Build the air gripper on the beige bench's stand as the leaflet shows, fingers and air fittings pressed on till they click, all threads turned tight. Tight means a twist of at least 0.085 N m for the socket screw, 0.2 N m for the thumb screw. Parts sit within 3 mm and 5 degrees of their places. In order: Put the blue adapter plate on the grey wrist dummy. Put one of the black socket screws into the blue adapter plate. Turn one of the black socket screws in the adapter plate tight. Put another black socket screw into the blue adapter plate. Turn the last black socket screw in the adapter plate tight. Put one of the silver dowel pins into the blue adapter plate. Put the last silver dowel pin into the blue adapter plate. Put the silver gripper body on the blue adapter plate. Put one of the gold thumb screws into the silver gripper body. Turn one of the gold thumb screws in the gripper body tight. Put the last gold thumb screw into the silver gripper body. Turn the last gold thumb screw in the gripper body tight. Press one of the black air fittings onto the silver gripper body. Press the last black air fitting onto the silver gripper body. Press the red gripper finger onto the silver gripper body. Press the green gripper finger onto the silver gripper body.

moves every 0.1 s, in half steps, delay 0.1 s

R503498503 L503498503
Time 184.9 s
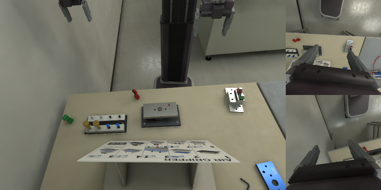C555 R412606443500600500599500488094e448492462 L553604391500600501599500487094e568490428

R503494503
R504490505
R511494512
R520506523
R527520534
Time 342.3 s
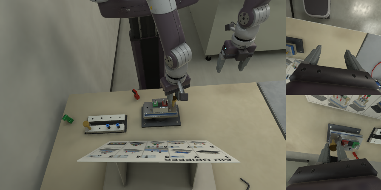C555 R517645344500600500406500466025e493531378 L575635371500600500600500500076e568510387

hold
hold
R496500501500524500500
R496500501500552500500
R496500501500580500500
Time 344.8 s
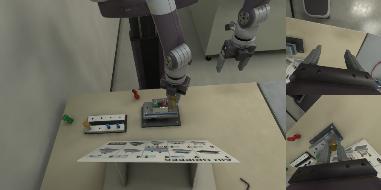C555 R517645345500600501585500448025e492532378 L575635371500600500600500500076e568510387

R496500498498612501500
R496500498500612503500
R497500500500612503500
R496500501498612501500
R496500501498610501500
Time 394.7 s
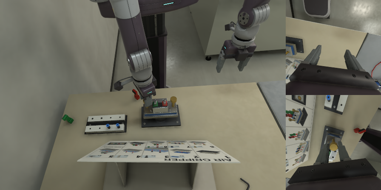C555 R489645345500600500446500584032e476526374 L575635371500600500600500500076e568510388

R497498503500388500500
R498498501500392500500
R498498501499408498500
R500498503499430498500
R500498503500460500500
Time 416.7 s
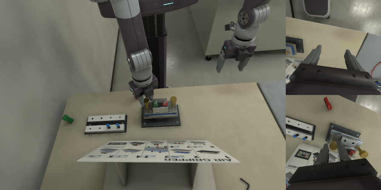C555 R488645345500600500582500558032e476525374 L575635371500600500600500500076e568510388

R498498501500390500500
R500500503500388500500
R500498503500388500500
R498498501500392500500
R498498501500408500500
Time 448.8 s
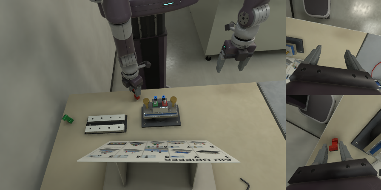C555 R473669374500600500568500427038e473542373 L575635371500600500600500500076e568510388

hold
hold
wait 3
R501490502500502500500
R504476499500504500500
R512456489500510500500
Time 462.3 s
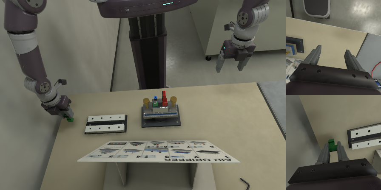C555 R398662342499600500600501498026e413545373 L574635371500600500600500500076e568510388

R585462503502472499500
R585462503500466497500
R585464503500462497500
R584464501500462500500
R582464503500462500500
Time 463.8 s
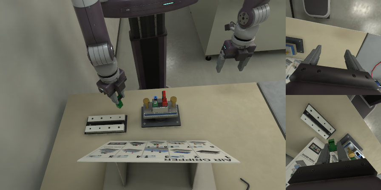C555 R464634343500600500555501584026e458516374 L575635371500600500600500500076e568510388

R584466501500462500500
R584472501499462498500
R584482501500462497500
R584488501502462499500
R575496501502464499500
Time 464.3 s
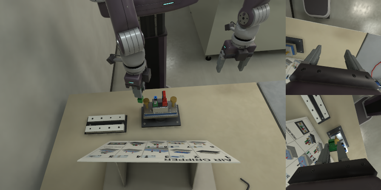C555 R486628343499600500523500597026e471512379 L575635371500600500600500500076e568510388

R561504500499468498500
R540506500499476498500
R520506501499484498500
hold
hold
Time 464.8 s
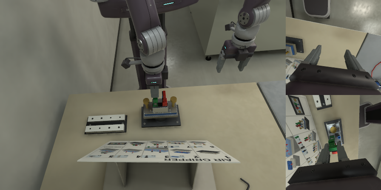C555 R498629343500600499500501600026e480515380 L575635371500600500600500500076e568510388

hold
hold
hold
R496498501
hold
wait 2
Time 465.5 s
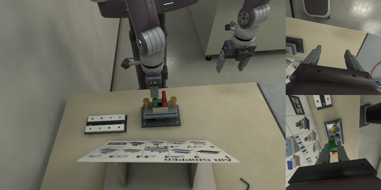C555 R498629343500600499501501600026e479515380 L575635371500600500600500500076e568510388

R497502503500498500500
R495506504502498499500
R495510504
R498512504
R498510504
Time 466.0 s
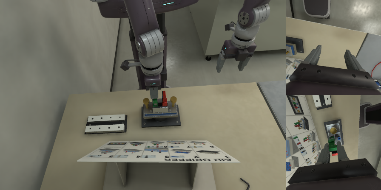C555 R498631343500600500500500600026e479516379 L575635371500600500600500500076e568510388

R497508503
hold
hold
R498498501
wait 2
R498502504
R498506504
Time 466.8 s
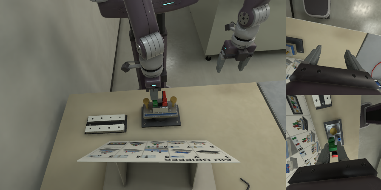C555 R498632343500600500500500600026e480517378 L575635371500600500600500500076e568510388

R498510501
R498514501
R497516503
R497514503
R497514503
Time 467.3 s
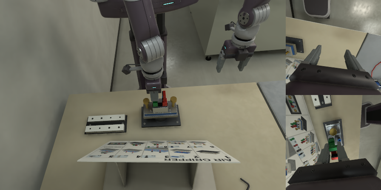C555 R498635343500600500500500600026e480520377 L575635371500600500600500500076e568510388

R497518503499500498500
hold
hold
R497514503
R497512503
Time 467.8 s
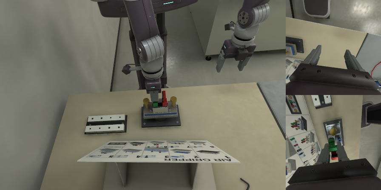C555 R498635343500600499500501600026e480520377 L575635372500600500600500500076e568510388

R497506503
R497500503
R497496503
R497494503
R497492503
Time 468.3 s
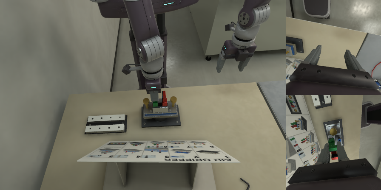C555 R498635343501600499500501600026e480520378 L575635371500600500600500500076e568510388

hold
hold
R497492503500500500511
hold
hold
hold
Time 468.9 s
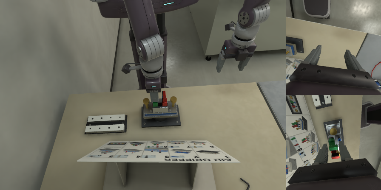C555 R498634343500600499500501600037e480519378 L575635371500600500600500500076e568510388

hold
hold
R498500501
hold
hold
R498488501
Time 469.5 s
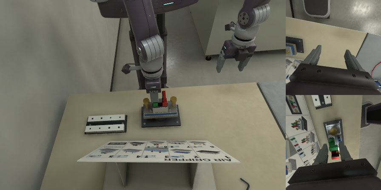C555 R498635343500600499500501600037e480519378 L575635371500600500600500500076e568510388

R498476501
R497460503
R492446507500500500511
R480440517
R465446530500500500521
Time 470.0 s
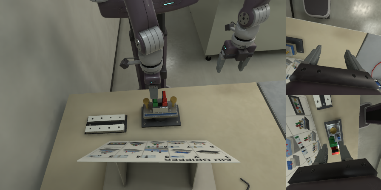C555 R497627343501600499500501600048e478513380 L575635371500600500600500500076e568510388

R443462547
R425478560503500500515
R415494569
R412506572501500502507
R416514568
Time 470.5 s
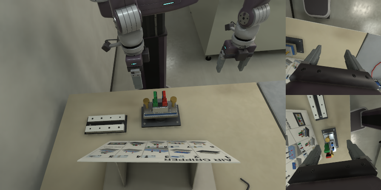C555 R482619356501600499500501600084e469501388 L575635371500600500600500500076e568510388

R426518562503500503503e466494498 Le498500501
R445516546
R465512530
R483506514
R494500505
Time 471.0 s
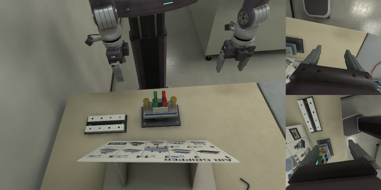C555 R465622369500600500500500600094e461499389 L575635371500600500600500500076e568510388

hold
hold
hold
hold
hold
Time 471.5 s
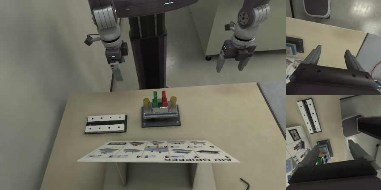C555 R465623369500600500500500600094e460499389 L575635371500600500600500500076e568510388

hold
hold
hold
hold
hold
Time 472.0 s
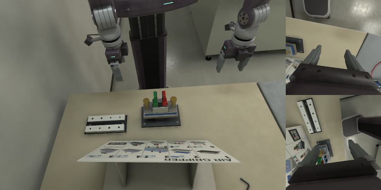C555 R465623369500600500500500600094e460499389 L575635371500600500600500500076e568510388

done
